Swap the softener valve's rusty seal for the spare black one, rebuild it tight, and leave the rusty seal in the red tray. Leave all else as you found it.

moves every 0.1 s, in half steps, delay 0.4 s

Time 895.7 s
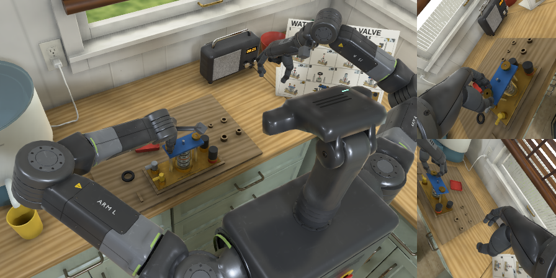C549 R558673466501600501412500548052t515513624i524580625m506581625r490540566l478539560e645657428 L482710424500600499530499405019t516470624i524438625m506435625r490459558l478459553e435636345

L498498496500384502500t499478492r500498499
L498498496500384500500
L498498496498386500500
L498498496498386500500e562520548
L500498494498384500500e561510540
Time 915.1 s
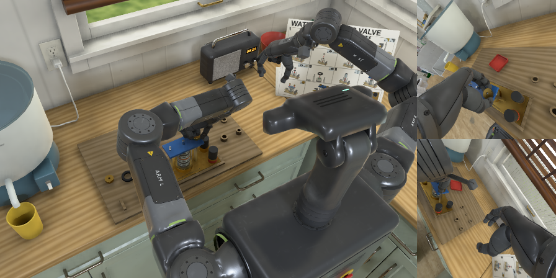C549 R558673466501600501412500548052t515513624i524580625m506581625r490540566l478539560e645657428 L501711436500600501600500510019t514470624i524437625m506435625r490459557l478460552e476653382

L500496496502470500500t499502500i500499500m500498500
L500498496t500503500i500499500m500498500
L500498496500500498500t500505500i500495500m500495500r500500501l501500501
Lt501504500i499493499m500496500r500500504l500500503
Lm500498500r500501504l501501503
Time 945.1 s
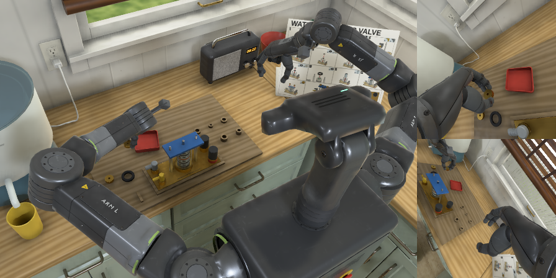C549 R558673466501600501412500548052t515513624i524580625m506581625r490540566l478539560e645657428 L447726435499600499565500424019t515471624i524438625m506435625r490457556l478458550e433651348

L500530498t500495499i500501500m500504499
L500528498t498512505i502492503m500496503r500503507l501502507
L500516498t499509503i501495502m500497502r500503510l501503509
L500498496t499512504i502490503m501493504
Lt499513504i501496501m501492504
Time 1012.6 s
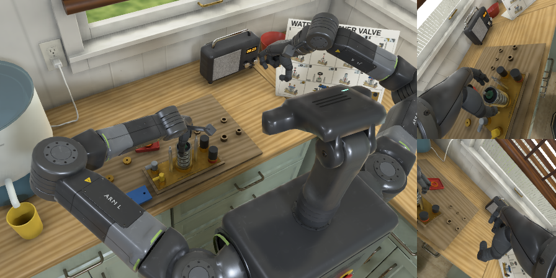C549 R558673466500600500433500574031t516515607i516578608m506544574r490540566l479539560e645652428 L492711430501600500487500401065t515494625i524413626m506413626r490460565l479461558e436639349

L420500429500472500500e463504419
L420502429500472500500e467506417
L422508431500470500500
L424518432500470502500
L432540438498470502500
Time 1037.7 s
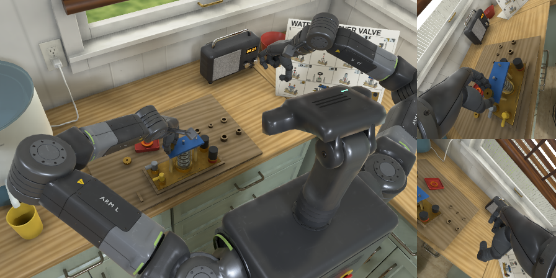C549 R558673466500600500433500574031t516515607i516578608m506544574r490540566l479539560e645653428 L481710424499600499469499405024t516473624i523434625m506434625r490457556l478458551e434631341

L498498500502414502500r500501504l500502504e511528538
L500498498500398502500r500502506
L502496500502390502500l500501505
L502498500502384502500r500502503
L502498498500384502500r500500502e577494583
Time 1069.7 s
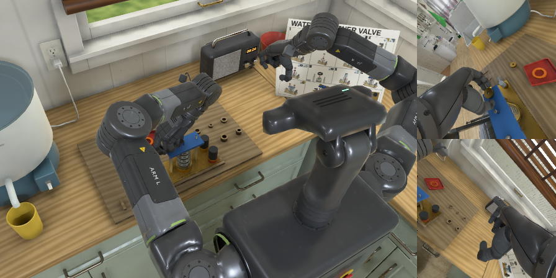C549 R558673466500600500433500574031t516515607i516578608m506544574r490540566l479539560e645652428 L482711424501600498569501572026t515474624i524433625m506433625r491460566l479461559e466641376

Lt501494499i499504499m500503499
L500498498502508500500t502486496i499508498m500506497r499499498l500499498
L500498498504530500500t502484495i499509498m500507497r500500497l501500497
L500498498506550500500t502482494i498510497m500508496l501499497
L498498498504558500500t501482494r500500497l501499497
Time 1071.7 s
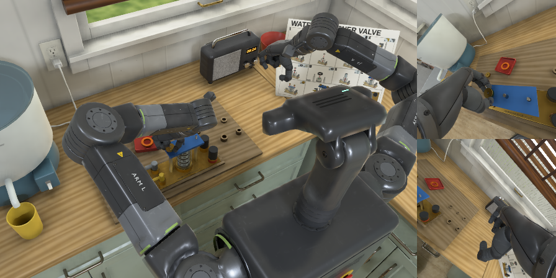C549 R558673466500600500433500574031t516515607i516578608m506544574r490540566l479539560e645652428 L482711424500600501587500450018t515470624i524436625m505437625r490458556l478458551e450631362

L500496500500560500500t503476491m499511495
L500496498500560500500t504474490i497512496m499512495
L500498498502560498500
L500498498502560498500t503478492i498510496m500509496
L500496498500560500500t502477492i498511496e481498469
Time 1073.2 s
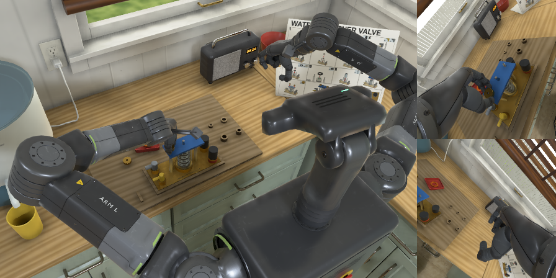C549 R557673466500600500433500574031t516515607i516578608m506544574r490540566l479539560e645652428 L481711424500600501493501400018t517470624i525436625m505438625r490457556l478458551e434632342

Lt498476491m501509496
hold
L502498498500506500500
L502498498500522500500
L502496498500530498500
L502496498500522498500
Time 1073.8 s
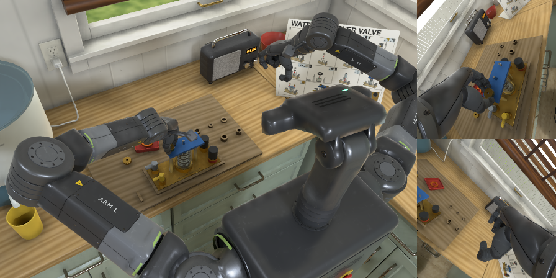C549 R558673466500600500433500574031t516515607i516578608m506544574r490540566l479539560e645652428 L481711424499600501479500402018t516471624i524436625m505438625r490457556l478458551e434631341

hold
hold
L502498496498484502500t497478492i499511496m500508497e510482506
L502498496498466502500t498490497i499505498m500504498
L504500496498446502500t500501500i499500500m500501500e504504512
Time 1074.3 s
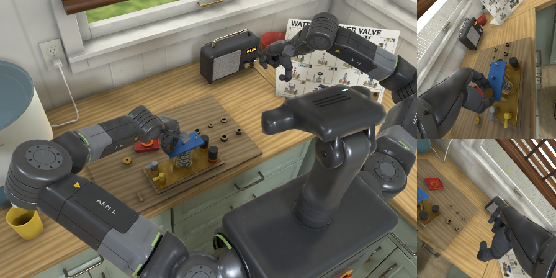C549 R557673466500600500433500574031t516515607i516578608m506544574r490540566l479539560e645652428 L481711424500600501464501407019t517471624i524436625m506438625r490457556l478458551e433633340

L502498496500432500500i499499500m500499500e492540514
L500498498502418500500t503502500i500498500e497554528
L498500496502404500500t502501500i500497500m500499499
L498500498500394500500t501503500i500496500m500498499
L500498498500390502500t500504500i500495500m500494499r500502504l500500503
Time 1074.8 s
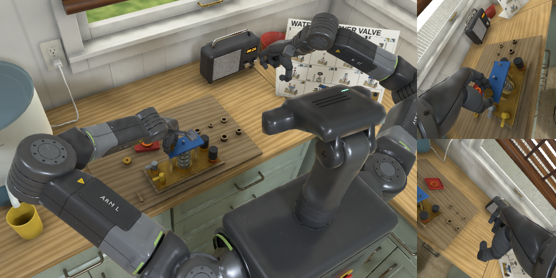C549 R558673466500600500433500574031t516515607i516578608m506544574r490540566l479539560e645652428 L482711424499600499491499400022t514472624i523436625m506436625r490457556l478458551e434634342

L502498498500388502500t499496500i500504500m501503500r500503510l501503509
L500498498500388502500i500504500m501503501
L500498496500400502500t499495500m500503501
L500500494500440502500t499499500
Lt501490497i499505499m499507497r500500499l500499499
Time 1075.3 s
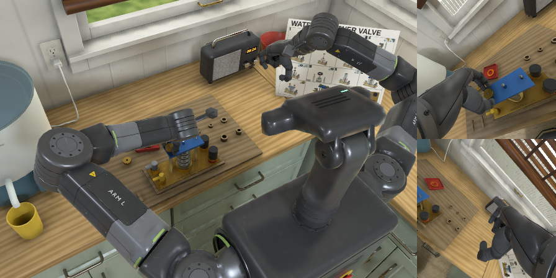C549 R558673466500600500433500574031t516515607i516578608m506544574r490540566l479539560e645653428 L482711424500600500571500430030t516476624i524430625m506431624r490458558l478459553e444638358

L498498494t502480493i499510497m499512495r500500497l500500497
Lt503474490i498513495m500515493l501500497
Lr500500497l501500497
Lt502475491i498513496r500500497l501499497
L500496496498516500500m499513495
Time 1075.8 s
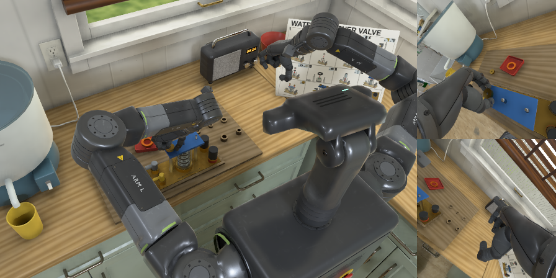C549 R558673466500600500433500574031t516515607i516578608m506544574r490540566l479539560e645652428 L482711424499600501598501479021t515471624i523435625m506434625r490460565l479461559e452640366

L500496496498538500500r500500497l500500498
L500498496500552500500r500500497l500500498
L500498496500556500500
L500498496500558500500
L500498498500558500500t496475490i498515495r500499498l500499498
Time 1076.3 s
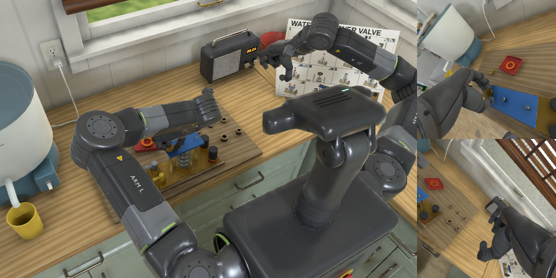C549 R558673466500600500433500574031t516515607i516578608m506544574r490540566l479539560e645652428 L482711424499600499594501467019t517470624i524436625m506436625r490460560l479460555e450639365

L500498498500546500500t493476491
L500498496500530500500
L500498494500522498500t492477491i498513496r499498499l500499499
L498498494500520498500e489494484
L498498494500518500500t490477491
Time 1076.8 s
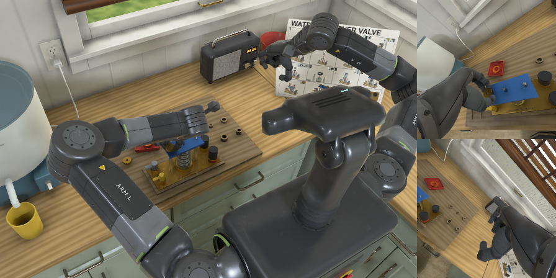C549 R558673466500600500433500574031t516515607i516578608m506544574r490540566l479539560e645653428 L482711424499600500567501426016t522468624i523437625m505437625r491459557l479460552e442638356

L498498494500518500500
L500498496500498500500
Lt488477491r500499500
hold
L498498496
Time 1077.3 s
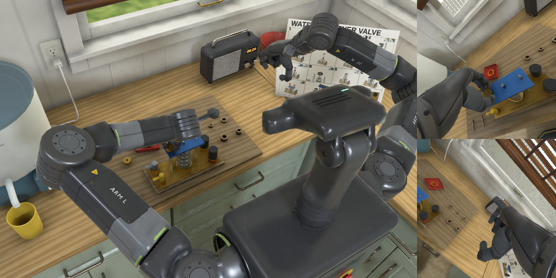C549 R558673466500600500433500574031t516515607i516578608m506544574r490540566l479539560e645652428 L482711424499600500554500416016t522468624i523437625m505436625r490458556l478459551e439638353

Lt488477490i499512495m501513494
Lt493482494i499509497m501511496
Lt496493498i499503499m500504499
Lt500501500i499499500m499500500
Lt500501500i500499500m499499500
Lt499502500i500498500m500498500
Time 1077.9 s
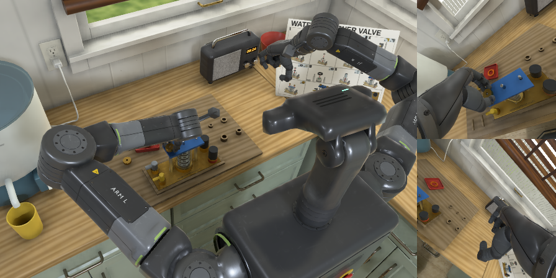C549 R558673466500600500433500574031t516515607i516578608m506544574r490540566l479539560e645652428 L482711424499600500558501418017t520468624i524438625m505436625r490457556l478459551e440638354

Lt499502500i500498500m500498500
Lt498505500i500495500m500495500r500501501l500500501
Lt496507500i500494500m501494500r500502503l500501503
Lt495506500m501496500r500503504
Li500498500m501499500r500501506l501502506
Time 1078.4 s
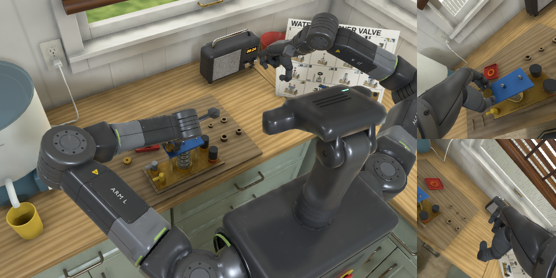C549 R558673466500600500433500574031t516515607i516578608m506544574r490540566l479539560e645652428 L482711424499600500558500418022t521471624i524434625m505433625r490457556l478459551e440638353

L500496498t497503500i500498500m501499500l500500504
L500482498t499504500i500497500m501497500r500500503l500500502
L498466498t499503500r500500502l500500502
L484452501500500498500i500498500r500500502
L464448505500502498500r500500502
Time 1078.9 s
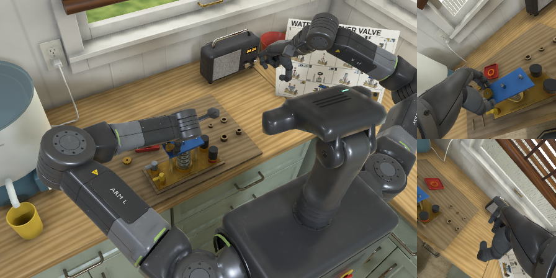C549 R558673466500600500433500574031t516515607i516578608m506544574r490540566l479539560e645652428 L482711424499600500558500418034t516478624i524428625m506428625r490460562l478461556e440638353

L436462512r500500502l501500501
L409486519500504498500l501500501
L395506524
L397516523502504500500
L409538521
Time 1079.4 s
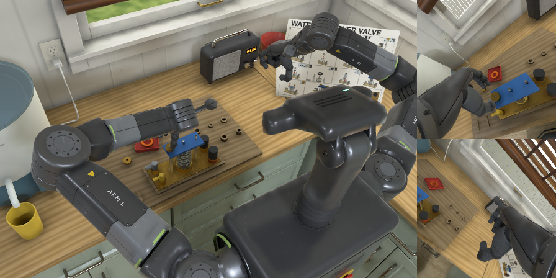C549 R558673466500600500433500574031t516515607i516578608m506544574r490540566l479539560e645652428 L475701426500600500557500418041t515481624i524425625m506425625r490460565l478461559e437634348

L423562517
L448584510500502500500e492542504
L468596505
L482594503
L486586500502502502500
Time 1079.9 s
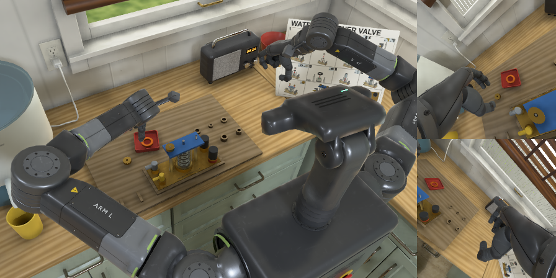C549 R558673466500600500433500574031t516515607i516578608m506544574r490540566l479539560e645652428 L450709432500600500555499416041t515481624i524425625m506425625r490460566l479461559e431642341

L492564498
L494544498
L498522498
hold
hold
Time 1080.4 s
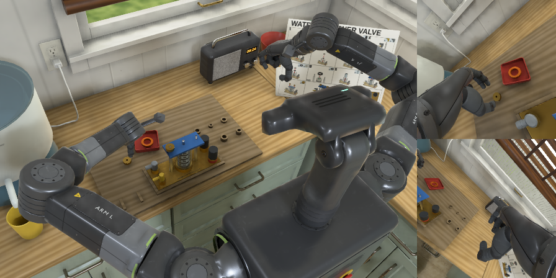C549 R558673466500600500433500574031t516515607i516578608m506544574r490540566l479539560e645652428 L445730433500600499553499415041t515481624i524425625m506425625r490460566l479461559e430653344

hold
L498512498
L498528496t500498500i500502500m500503500
L500534496500502500500t500497500i500501500m500502500
L500526496t500492499i500504500m500504499r500500498l500500499
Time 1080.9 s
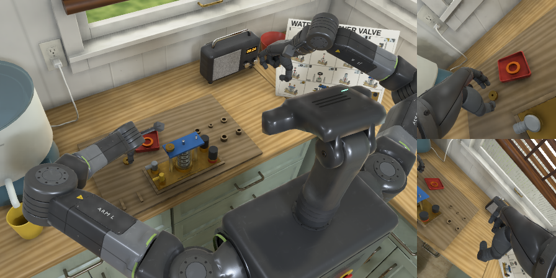C549 R558673466500600500433500574031t516515607i516578608m506544574r490540566l479539560e645652428 L444735433500600500553500415041t515481624i524425625m506425625r490460566l479461559e430655344

L500514498t499500500i500500501m500501500r500501500l500501500
L500504498t500496500i500503500m500503500r500500499l500500499
Lt500502501i500501500m500500501r500500501l500500501
Lt500500501i500504499m500502500
Lt500497500i500505500m500505500
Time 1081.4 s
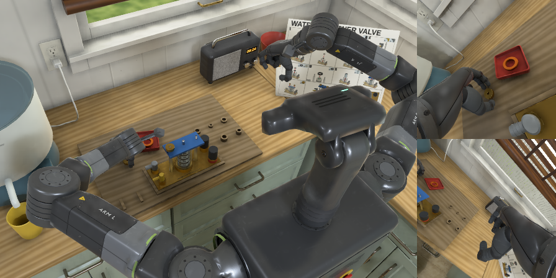C549 R558673466500600500433500574031t516515607i516578608m506544574r490540566l479539560e645652428 L444742433500600500552500415034t515477624i524427626m506428625r490460565l479461559e431659345

Lt500495500i500505500
Lt500495500i500504500m500505500
Lt500496500i500505500m500505500
Lt500499500m500501500
Lt500496499i500501500m500502499r500500499
Lt501491498i499502499m500503498r500500497l500500497
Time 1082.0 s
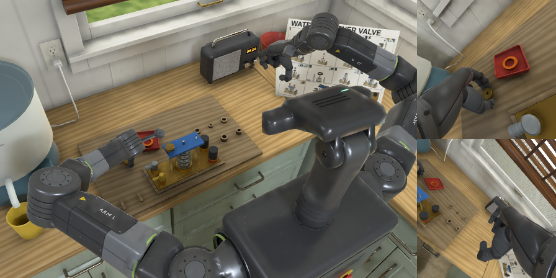C549 R558673466500600500433500574031t516515607i516578608m506544574r490540566l479539560e645652428 L444742433500600500552500415024t515473624i524434625m506434626r490460566l479461560e431659345

Lt501489497m500505498l501500497
Lt501489497i499505498m500506498r500500497
Lr500500497l501499497
Lt500491498
Lr500500497
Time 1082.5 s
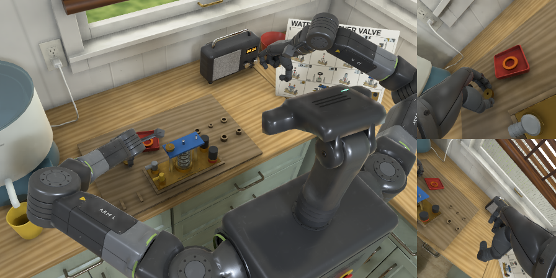C549 R558673466500600500433500574031t516515607i516578608m506544574r490540566l479539560e645652428 L444742433500600500553500415021t515472624i523436625m506435625r490460564l478461558e431659345

L500494498r500500497l500500498
L500476498
L500454498502496500500i500504499r500499497l500500498
L504428498502474500500
L512410498500450500500e519450525
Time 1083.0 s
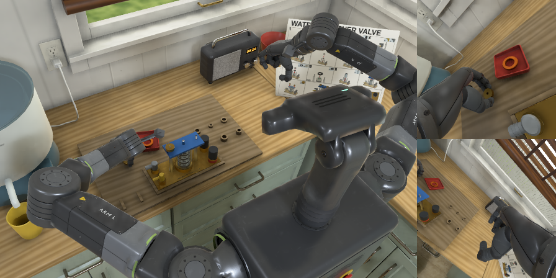C549 R558673466500600500433500574031t516515607i516578608m506544574r490540566l479539560e645652428 L444741433500600500553500415021t515472624i523436625m507435625r490460560l479460554e431659345

L518396501498432500500t500489497r500499499l500499499
L522394501498424500500t500488497i499505499m499506498
L528400501498418500500t501486497i499506499m499507498r499499499l500499499
L538412501498418502500t501486496r499499499l500499499
L560428502498420502500m500508497
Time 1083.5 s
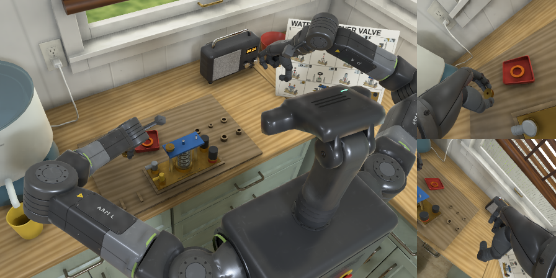C549 R557673465500600500433500574031t516515607i516578608m506544574r490540566l479539560e645652428 L446726433500600501571500430021t515472624i524436625m507435625r490459557l479460552e433649348

L582444503498422500500i499507498r500499499
L598468503498428500500
L606488502498434502500e606490573
L610500502500438502500e608496564
L608498502502438502500e600524557
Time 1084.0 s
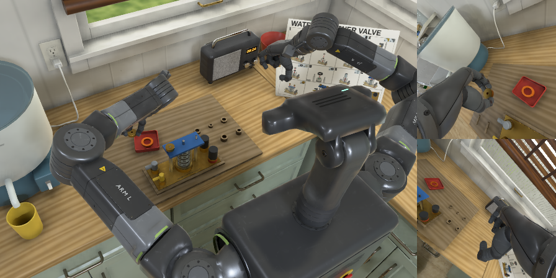C549 R558673466500600500433500574031t516515607i516578608m506544574r490540566l479539560e645652428 L456704434500600500600500494020t515470624i524436625m506435626r490458556l478458551e449641365

L606502500500440500500e604524549
L598504501500444498500e609506538
L584504501500450500500e605500527
L564510500500458500500e587508517
L536516499500466500500e558518510
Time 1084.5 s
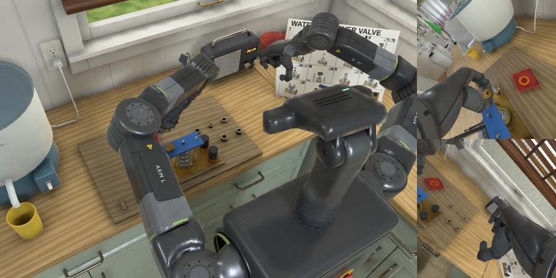C549 R558673466500600500433500574031t516515607i516578608m506544574r490540566l479539560e645652428 L484702436499600499586501550020t515471624i524436625m506435625r490457556l478458551e475643380

L514520498502474498500e532518509
L502514496502486498500
hold
L500498496500500500500
hold
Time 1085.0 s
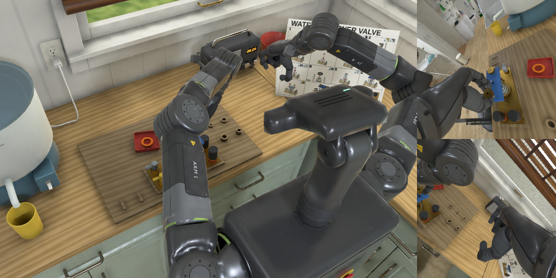C549 R558673466500600500433500574031t516515607i516578608m506544574r490540566l479539560e645652428 L501705437499600499560502580020t515471624i524436625m506435625r490457556l478458551e494645385

L500498496
hold
L496500496
L496502496502500498500
L496506496e492512502
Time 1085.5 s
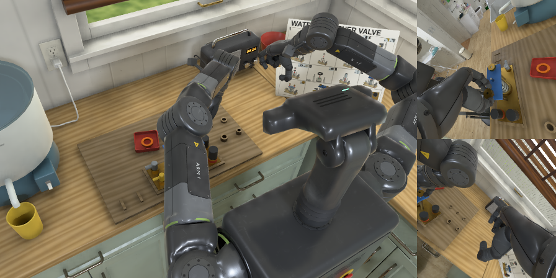C549 R558673466500600500433500574031t516515607i516578608m506544574r490540566l479539560e645652428 L502706437500600499557501582020t515471624i524436625m506435625r490457556l478458551e494645385

L498508496e494516502
L500510496e498518502
L500508496
L500498496
L500492498
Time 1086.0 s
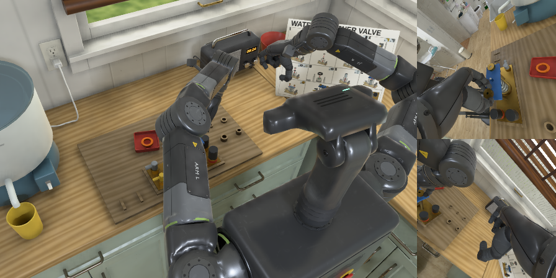C549 R558673466500600500433500574031t516515607i516578608m506544574r490540566l479539560e645652428 L501708437500600500557500582020t515471624i524436625m506435625r490457556l478458551e492647385

hold
hold
hold
hold
hold
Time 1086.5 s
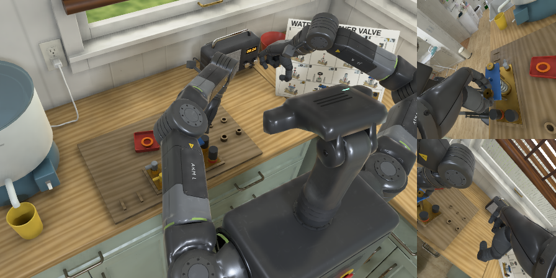C549 R558673466500600500433500574031t516515607i516578608m506544574r490540566l479539560e645652428 L501708437500600500557500582020t515471624i524436625m506435625r490457556l478458551e492648385

L500498498
L500500500
hold
L498500498
L498502496
hold
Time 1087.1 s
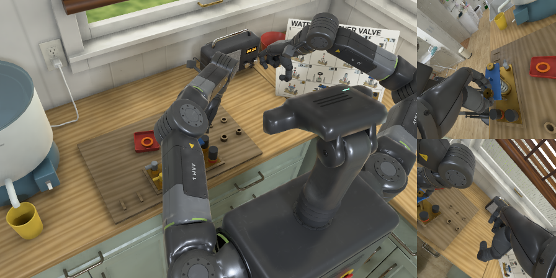C549 R558673466500600500433500574031t516515607i516578608m506544574r490540566l479539560e645652428 L501709437500600500557500582020t515470624i524436625m506435625r490457556l478458551e492648385

L500498494
hold
L502498496
L502500498t502490498i498506499m500507498
Lt502492498i498505498m500506498
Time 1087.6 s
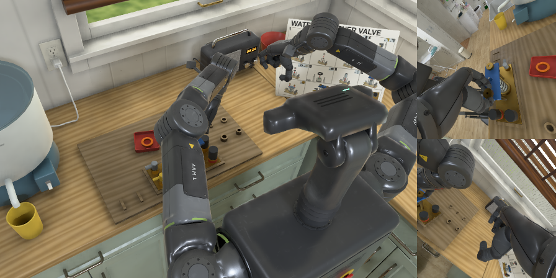C549 R558673466500600500433500574031t516515607i516578608m506544574r490540566l479539560e645652428 L501709436500600500557500582020t515470624i524436625m506435625r490457556l478458551e492648385

L502500500t501491498i498506498m500507498
L500500500t500489497i499507498
L500500500t500487497i499508498m500508497
hold
L500500498m500509497
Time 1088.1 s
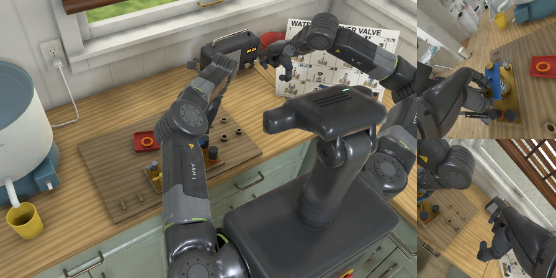C549 R558673465500600500433500574031t516515607i516578608m506544574r490540566l479539560e645652428 L501709437500600500557500582020t516471624i523435625m506435626r490457556l478458551e492648385

L500500496
hold
hold
L500500494500546500500e470498495
L500502494498592500500t502481493i498512496m499512495e440506490
